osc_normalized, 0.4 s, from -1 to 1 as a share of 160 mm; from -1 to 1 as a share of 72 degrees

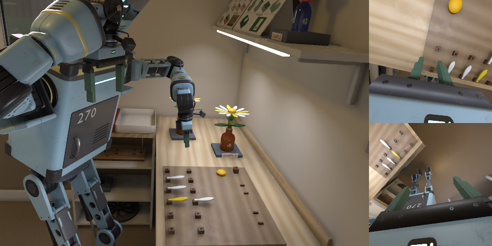R 303 -206 519, 0 0 -100, 0 -100 0, 110. L 336 346 154, 9 8 -99, 50 -87 -3, 34. Base. Camera 760 -807 733, -33 87 -36, 92 38 7

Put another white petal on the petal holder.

[0.000, 0.000, 0.000, 0.000, 0.000, 0.000, -1.00, 0.089, -0.559, -0.340, -0.043, 0.064, -0.018, 0.38, 0.000, 0.000, 0.000]
